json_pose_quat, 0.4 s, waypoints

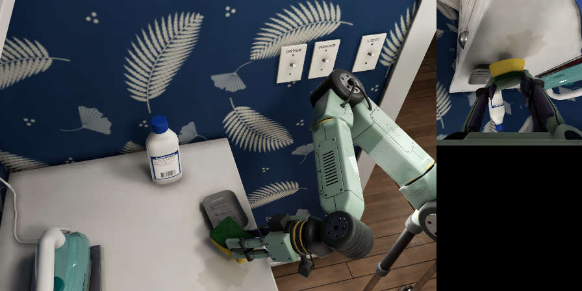R 687 -55 82, 59 -47 -66, 74 63 22, 45. Camera 835 350 848, -15 -66 -73, -98 22 0
{"arm": {"position": [0.687, -0.055, 0.082], "rotation": [0.408, 0.422, 0.806, -0.076], "gripper": 0.045}}

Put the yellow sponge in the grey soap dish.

{"arm": {"position": [0.687, -0.056, 0.085], "rotation": [0.409, 0.422, 0.805, -0.078], "gripper": 0.043}}
